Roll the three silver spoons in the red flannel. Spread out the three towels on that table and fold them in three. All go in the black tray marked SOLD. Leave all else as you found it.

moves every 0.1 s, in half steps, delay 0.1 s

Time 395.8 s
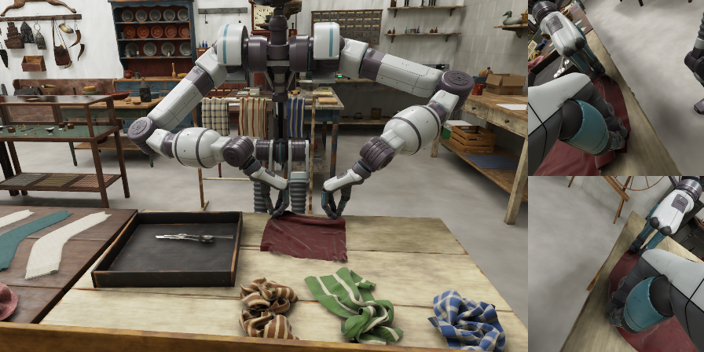C521 R507640531500600500599500489000t518550653i530564655m506564654e384586589 L559640526500600500599500489000t521450654i531440654m506438656e671546580

L502508508
hold
hold
hold
Rt505516494i499489496m500497498 Lt502482493i499507497m500505496
Rt504501498i499504499m500508500 Lt501498498i499493501m500493499
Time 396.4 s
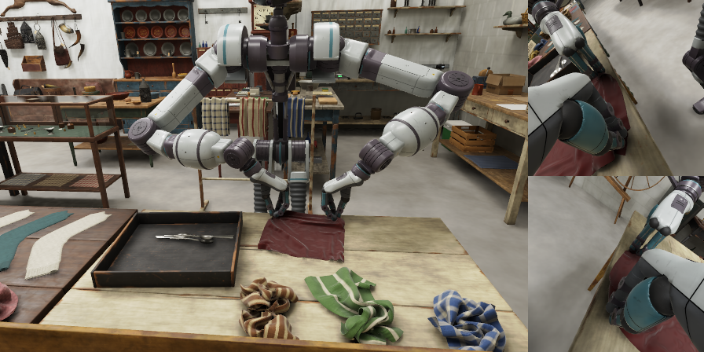C521 R507642534500600500599500489000t518550653i530564655m506564654e383587590 L560643528500600500599500489000t521450654i531440654m506438656e671546581

Rt503484500i499517501m500518500 Lt501515500i499480501m500484500
Rt503478501i499524500m501516500 Lt501521500i500476501m501479500
Rt502478501i500521500m500516501 Lt501521500i500478499m500485499
Rt501488500i500511499m500510500 Li499486499m500488500
Rt500496499m500506500
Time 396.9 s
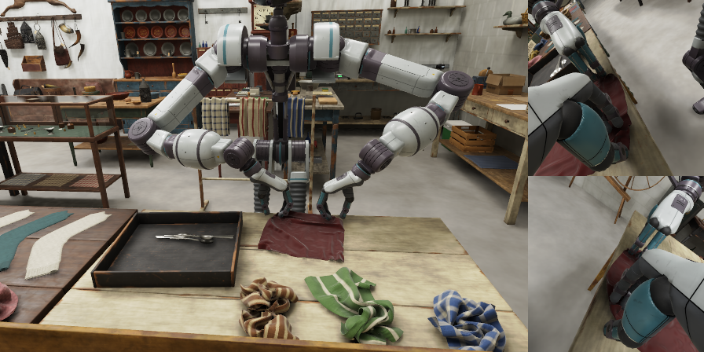C521 R507642534500600500599500489036t521529654i530587655m506584654e383587590 L560643528500600500599500489033t521469653i531416655m506417654e671546581

hold
hold
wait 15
R500498500 L500496500
R500492500 L500492500
R499484498 L501484497
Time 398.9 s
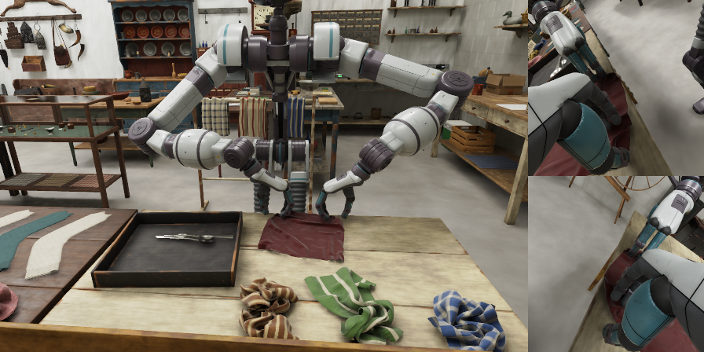C521 R507642534500600500599500489040t521528653i530588655m506588654e383587590 L560642528500600500599500489041t521473653i529411655m506412655e671546581

R498474496 L503476496
R497468495 L505470496
R496464495 L505466496
R496464495 L504462494
R496464495 L505462493
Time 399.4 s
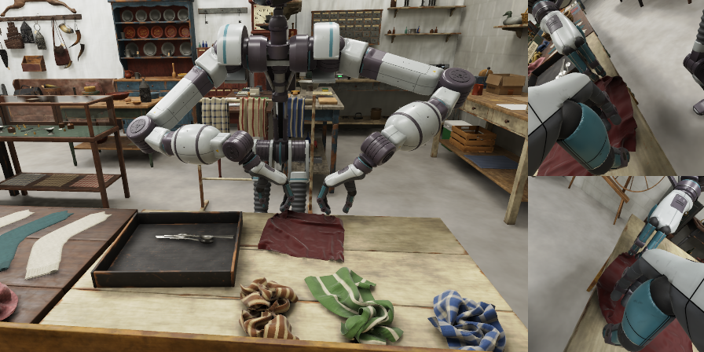C521 R506635533500600500599500489040t521528653i530588655m506588654e382585588 L561636528500600500599500489041t521473653i529411655m506412655e673543582

R492468493501502502500 L508464489
R487470486501508502500 L512466483500496500500e505478502
R481472483500516500500 L518464473500492500500
R472472478500524500500 L525460465500490500500
R466474476500530500500 L529460459500488500500
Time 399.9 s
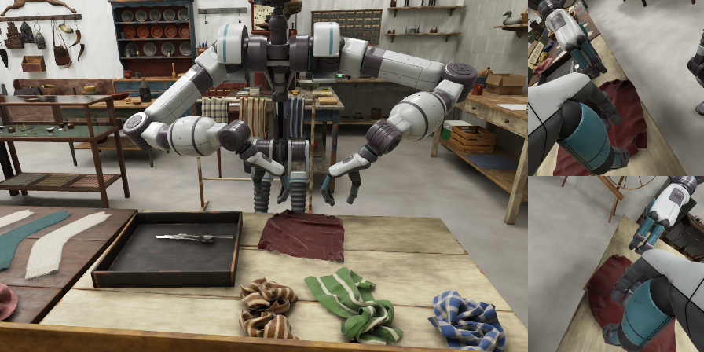C521 R503626530500600500599500483040t521528653i530588655m506588654e380581587 L563625523500600500600500492041t521473653i529411655m506412655e674538583

R462472472500536500500 L533458453500486500500
R461476470500538500500e474484519 L535462452502486499500
R462478472500536500500 L533466453500486500500
R466480476498532501500 L529470459500488500500
R473482480498526501500 L525474468500490500500
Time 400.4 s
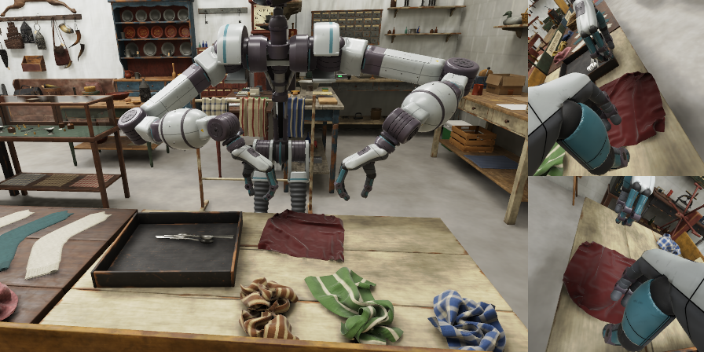C521 R493619523500600501588500453040t521528653i530588655m506588654e374577593 L572615511500600500600500504041t521473653i529411655m506412655e676534585

R482488486500518500500 L516482479499492498500
L508492489
hold
hold
R500500500
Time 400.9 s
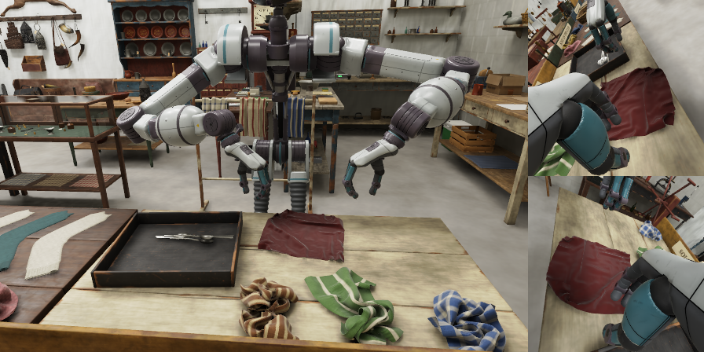C521 R489616520500600500581500441040t521528653i530588655m506588654e372576595 L576611506500600500599500510041t521473653i529411655m506412655e677533585

Rt500499501i500502501m500499500
Rt500490502i498512502m500490496
Rt500477502i496522502m501471472
Rt500467500i493533499m502470454
Rt501473499i494530496m502480452
Rt501479497m501495469
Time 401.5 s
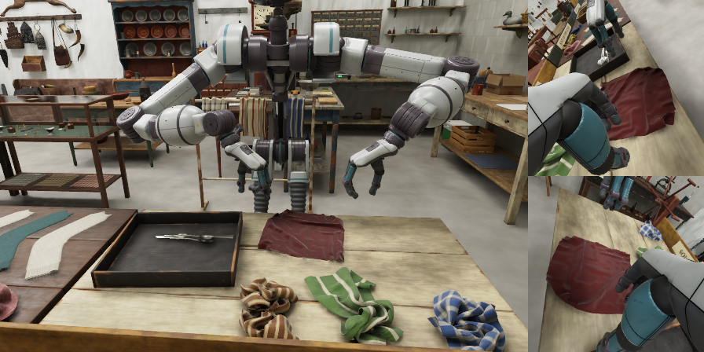C521 R489616520500600500581500441067t521500655i524618656m507558618e372576595 L576611506501600500599499510041t521473653i529411655m506412655e677532585

Rm501497487
Rm500498492
Rm500499495
R496500497500504500500t499505501i499497501
R492502493500510500500t499509501i499493502
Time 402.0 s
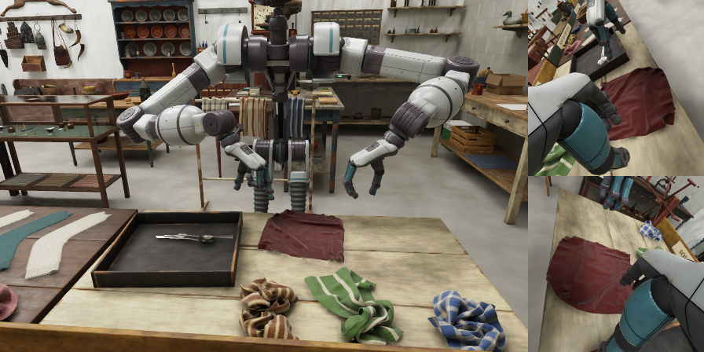C521 R489616520500600500581500441085t522486652i522630653m508554594e372576595 L576611506501600500599499510041t521473653i529411655m506412655e677532585

R486502489500514500500t499511501i499490502
R481502485500518500500t500511500i500489501
R478502482498522501500t500511500i500489500
R476504483498524501500t500511500i500490500
R473502482501526502500t500510500i500490500
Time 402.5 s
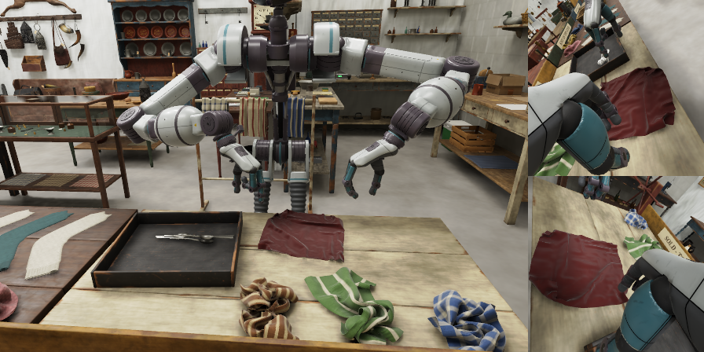C521 R485617517501600500570500428061t521503653i521614655m508554593e371577597 L576611506500600500599500510041t521473653i529411655m506412655e677532585

R473502480501528502500t500510496i500490496
R472502478498530501500t502511489i501490492
R472504478498530501500t502511484i502491487
R472504478498528501500t502508485i503491484
R472504478501528502500t501506490i502491488
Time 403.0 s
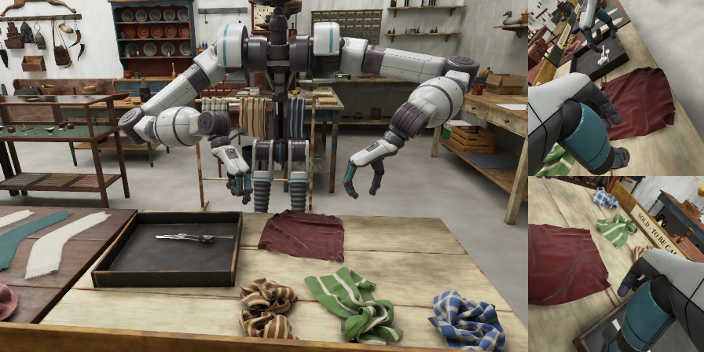C521 R478617512500600500550500414037t523519644i522598647m508554593e371579600 L576611506500600500599500510041t521473653i529411655m506412655e677533585

R473504477501528502500t501507495i502491494
R474504479498528501500t500508498i501490499
R475504481498528501500t500509499i501495500
R478504482498526501500i501495500
R481504483499522503500t500502500e506504495
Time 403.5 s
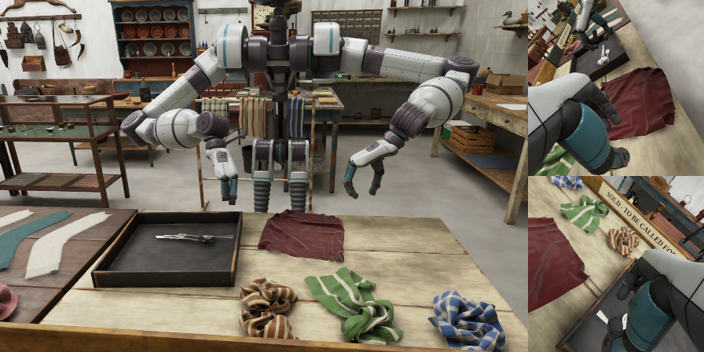C521 R469618505501600500523500403017t524532633i526584636m508554593e373582601 L576611506500600500599500510041t521473653i529411655m506412655e677533585

R481506485501520502500
R484506486500516500500t500501500
R488506490500514500500t500499499i500499499
R492506493499512503500t500502499i500496499m500500498
R495508494499508503500t500501500i499500500m500500499
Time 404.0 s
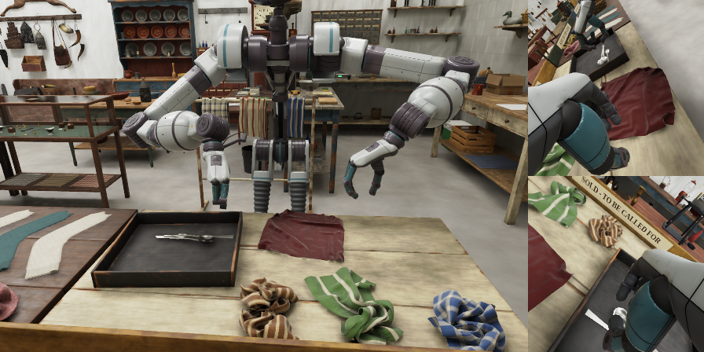C521 R465620502500600500507500400014t524533633i526581635m508554593e374584601 L576611506501600500599499510041t521473653i529411655m506412655e677532585

R495512494500506500500t500501500i500499500
R495514494500506500500i500502500m500500501
R496518495500506500500
R496520495500506500500
R496522495500506500500
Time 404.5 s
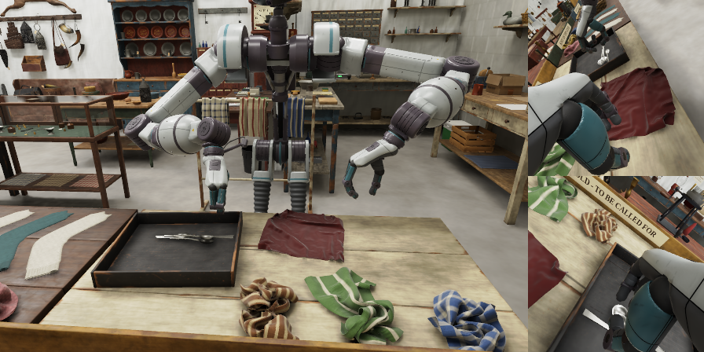C521 R464624500500600500501500400013t524534633i526581635m508554593e376586601 L576611506501600500599499510041t521473653i529411655m506412655e677532585

R496524495500506500500
R496524497
R498524496498504501500
R498524496498504501500
R498522496500504500500
